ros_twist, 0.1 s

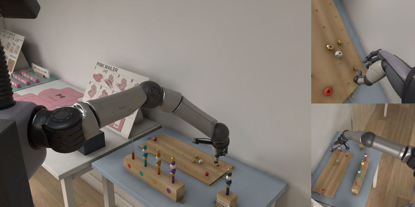R 464 -583 32, 0 0 -100, 98 -22 0, 16, tips 14 19 91, 14 60 91, 5 36 62, -8 34 56. Base. Camera -625 -527 764, 90 16 -41, 17 -99 -1

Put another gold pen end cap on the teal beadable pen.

twist: {linear: {x: 0.000, y: 0.000, z: 0.000}, angular: {x: 0.00, y: 0.00, z: 0.00}}
gripper: {position: 0.017}
thumb: {thumb_x: 0.000, thumb_y: 0.000, thumb_z: 0.000}
index: {index_x: 0.000, index_y: 0.000, index_z: 0.000}
middle: {middle_x: 0.000, middle_y: 0.000, middle_z: 0.000}
ring: {ring_x: 0.000, ring_y: 0.000, ring_z: 0.000}
cmd_vel: {linear: {x: 0.000, y: 0.000}, angular: {z: 0.00}}
